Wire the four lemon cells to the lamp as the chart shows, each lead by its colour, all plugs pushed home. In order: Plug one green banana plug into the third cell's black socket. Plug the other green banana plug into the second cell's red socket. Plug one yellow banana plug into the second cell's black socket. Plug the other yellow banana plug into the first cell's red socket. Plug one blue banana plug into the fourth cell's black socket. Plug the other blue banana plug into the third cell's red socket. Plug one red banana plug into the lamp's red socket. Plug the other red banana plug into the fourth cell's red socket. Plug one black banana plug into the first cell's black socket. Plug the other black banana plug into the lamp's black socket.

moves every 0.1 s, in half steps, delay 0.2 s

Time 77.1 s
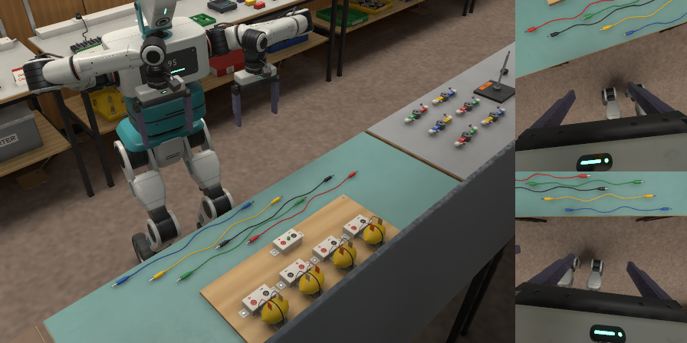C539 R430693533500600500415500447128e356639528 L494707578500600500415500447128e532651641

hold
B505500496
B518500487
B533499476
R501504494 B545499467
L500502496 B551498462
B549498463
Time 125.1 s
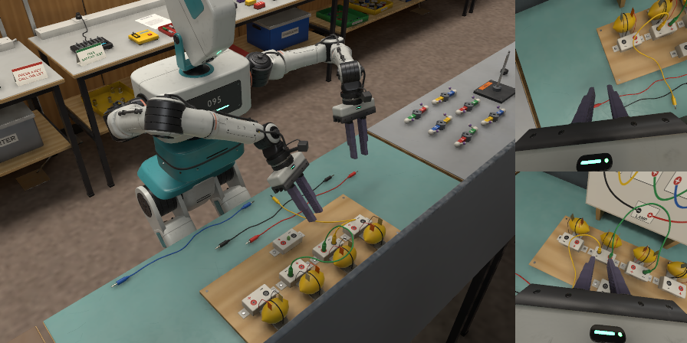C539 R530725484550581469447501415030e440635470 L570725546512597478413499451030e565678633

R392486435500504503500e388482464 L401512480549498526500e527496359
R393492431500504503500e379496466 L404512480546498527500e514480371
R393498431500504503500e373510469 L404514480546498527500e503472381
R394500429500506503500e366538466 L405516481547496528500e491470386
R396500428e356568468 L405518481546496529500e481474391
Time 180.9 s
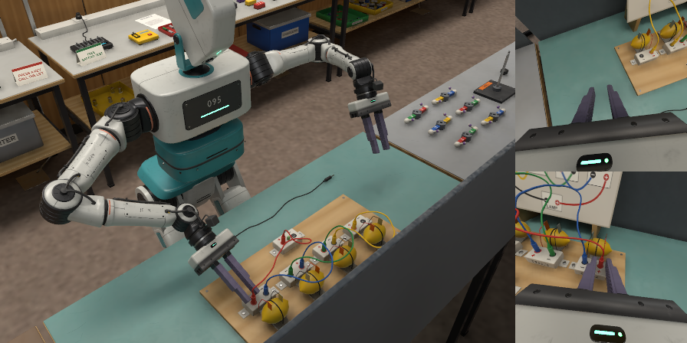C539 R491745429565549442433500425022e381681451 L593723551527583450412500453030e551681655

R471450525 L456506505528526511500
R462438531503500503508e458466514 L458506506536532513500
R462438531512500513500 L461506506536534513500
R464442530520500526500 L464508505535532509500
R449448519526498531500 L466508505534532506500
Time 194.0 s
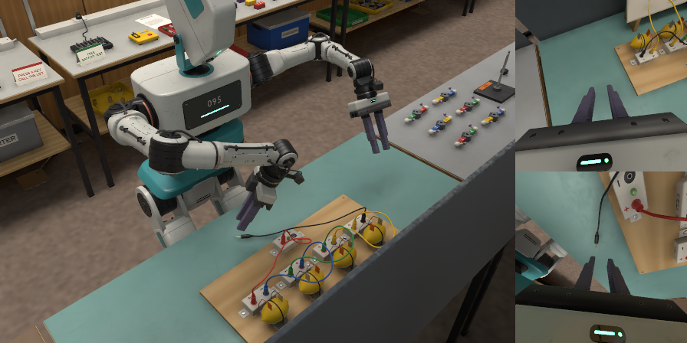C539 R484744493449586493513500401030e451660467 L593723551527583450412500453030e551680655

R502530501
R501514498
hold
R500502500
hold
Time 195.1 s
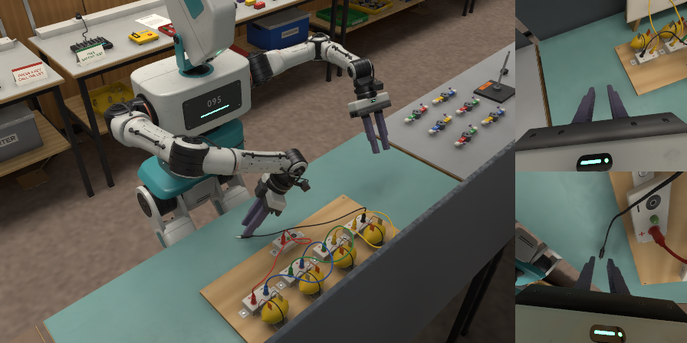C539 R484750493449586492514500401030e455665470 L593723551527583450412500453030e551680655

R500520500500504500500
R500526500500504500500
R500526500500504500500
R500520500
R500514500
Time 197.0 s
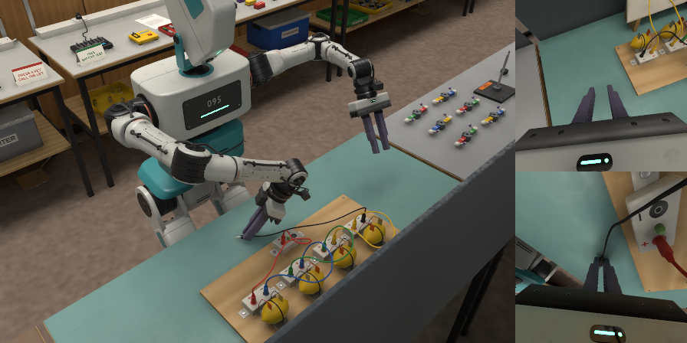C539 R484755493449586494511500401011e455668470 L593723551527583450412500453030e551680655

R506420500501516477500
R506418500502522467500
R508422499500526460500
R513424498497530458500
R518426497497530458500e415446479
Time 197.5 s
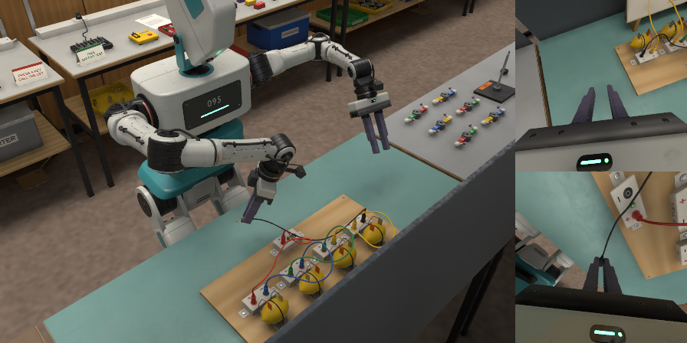C539 R486733493476597501492499400011e439652461 L593723551527582450412500453030e551680655

R524428497494530458500
R531432495491530458500
R541436493487528457500
R549444489486528458500
R560458486482530460500
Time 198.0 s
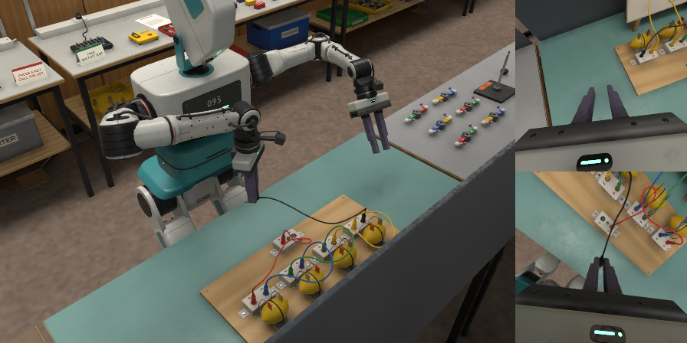C539 R495713491517598493464500407011e420639458 L593723551527582450412500453030e551680655

R567474484479530460500
R571494485477530462500e535470530
R570512484476530463500
R559536487473528464500
R545558491470528464500
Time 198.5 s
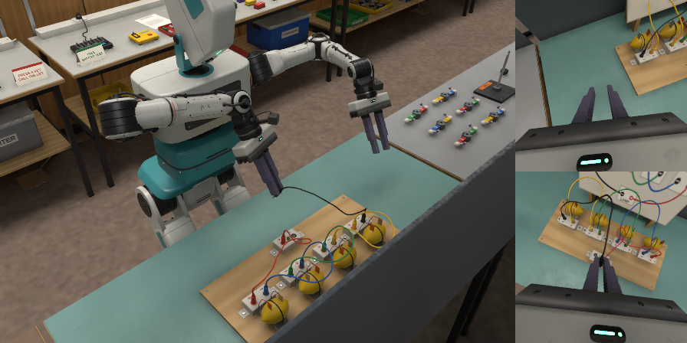C539 R512710487542585468440499420011e426631465 L593723551527583450412500453030e551680655

R529570494468530467500
R517574499468528470500
R508578499474522475500
R504580501480516483500e582596531
R500564500e544592504
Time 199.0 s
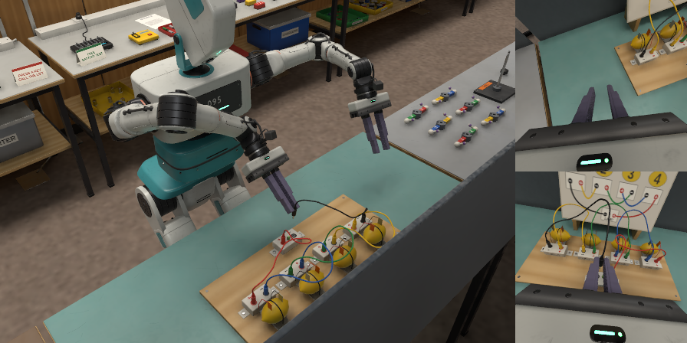C539 R520731486551555434421500439011e456643480 L593723551527583450412500453030e551680655

R499544502497502497500e515566486
R497524500e504536490
R497512500e501514496
hold
hold
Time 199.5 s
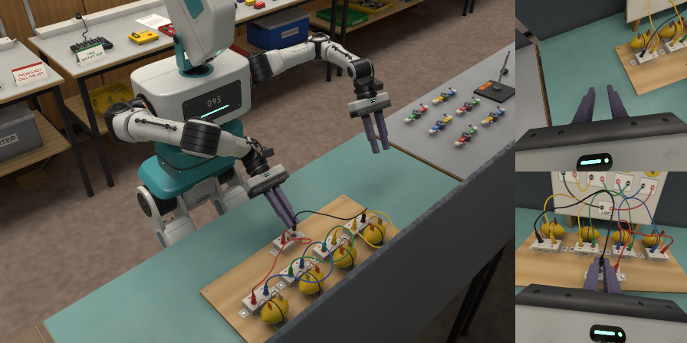C539 R520740486551552431420500441011e462658479 L593723551527582450412500453030e551680655

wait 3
R500504500
R500506500498500499500
R500508500
R500508500
R500510500
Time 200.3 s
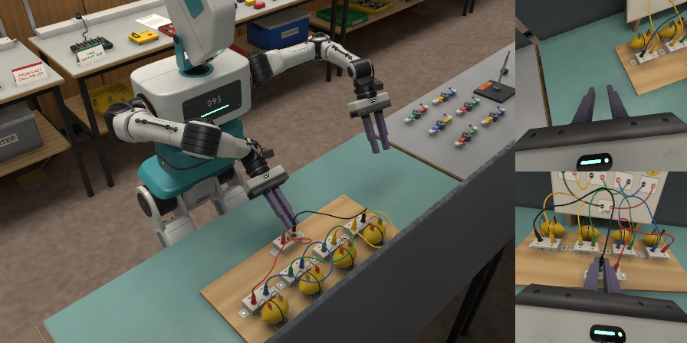C539 R520741486551551431420500441011e462659479 L593723551527583450412500453030e551680655

R500510500e498516493
Re497518492
hold
hold
R500512500
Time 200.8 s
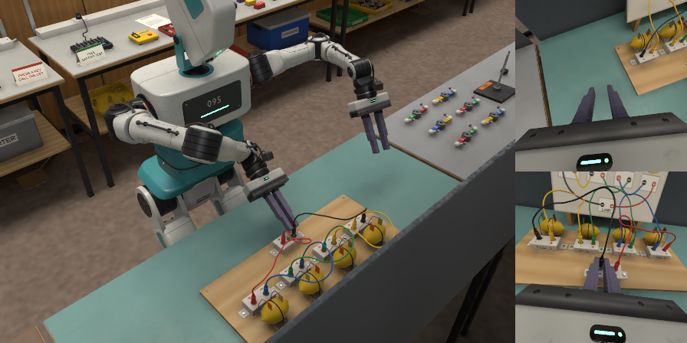C539 R520743486551551431420500441011e462662478 L593723551527582450412500453030e551680655

R500520500502500501500
R500526500
R499524502503500503500e500522494
R499528502e495530488
R499528502e492530485
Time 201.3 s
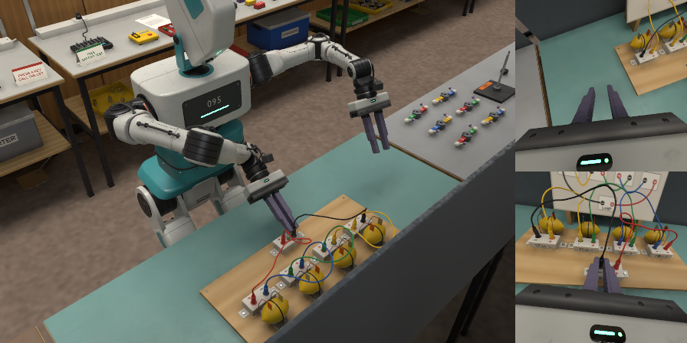C539 R520745486551550430419500441011e463665478 L593723551527582450412500453030e551680655

R499524502
hold
R499516502
R499508502506500505500
R500502500505500504500
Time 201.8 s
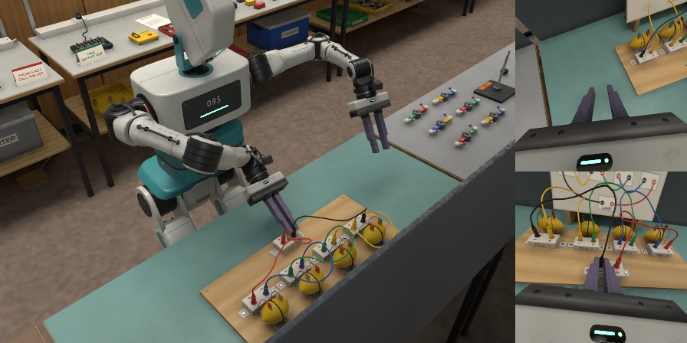C539 R520746486552549430419500441011e462668477 L593723551527582450412500453030e551680655

R500496500
hold
hold
R500496500498500499500
hold
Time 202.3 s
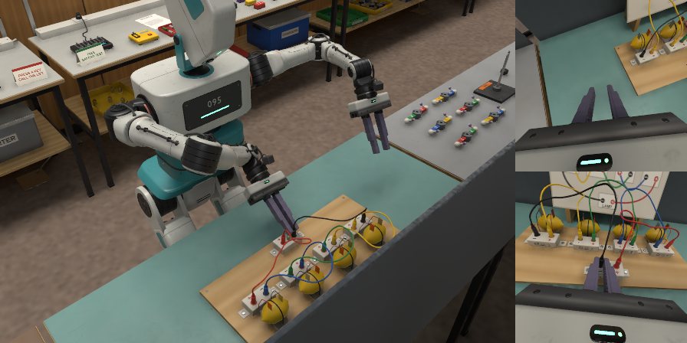C539 R520746486551552431419500441011e461668476 L593723551527583450412500453030e551680655

R500496500498500499511
hold
hold
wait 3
R499502502
hold
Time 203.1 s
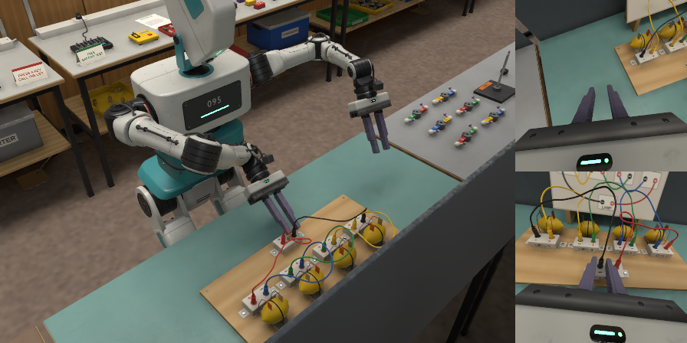C539 R520745486551551431419500441022e462667476 L593723551527583450412500453030e551680655

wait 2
R492486509
R486470519
R477454530505500504500e497468503
R472442539509500508508
R469436542522502517500
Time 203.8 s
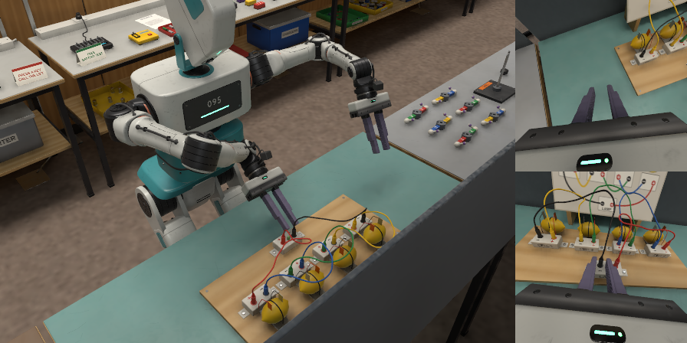C539 R516739490551553432420500441022e461664476 L593723551527583450412500453030e551680655

R469436542535502527500
R469434542540500530500
R469436545540500530500
R469438545540500530500e465474480
R470440543537500527500
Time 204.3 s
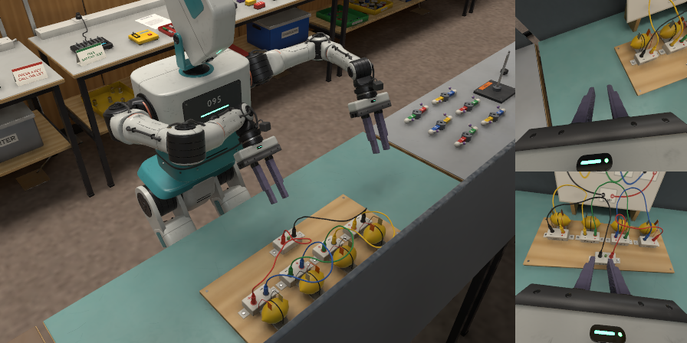C539 R507721502535580452419500441030e451654469 L593723551527582450412500453030e551680655

R475448534524500518500e483470498
R482462524511500509500e489458509
R490478515e495472509
Re499490504
hold
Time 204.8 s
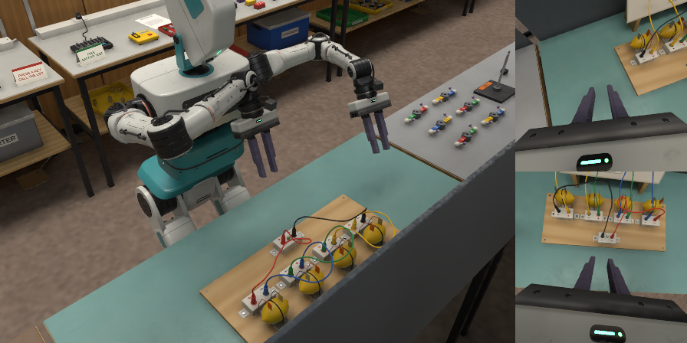C539 R501709511523592469420500441030e446646468 L593723551527582450412500453030e551680655

hold
hold
hold
hold
hold
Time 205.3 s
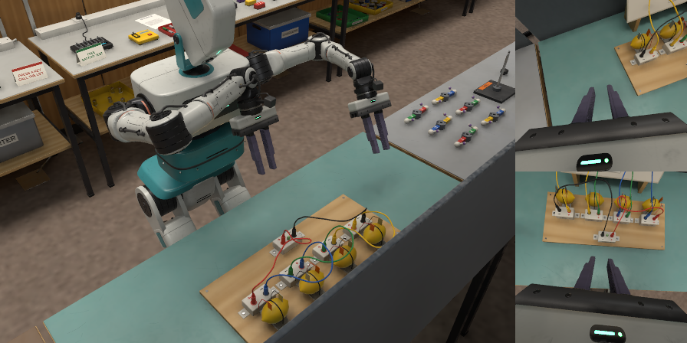C539 R501709511523592469420499441030e446645468 L593723551527583450412500453030e551680655

hold
hold
hold
hold
hold
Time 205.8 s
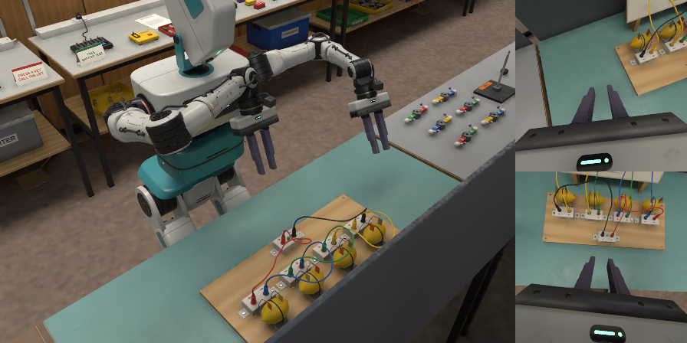C539 R501709511523592469420499441030e446646468 L593723551527583450412500453030e551680655

done
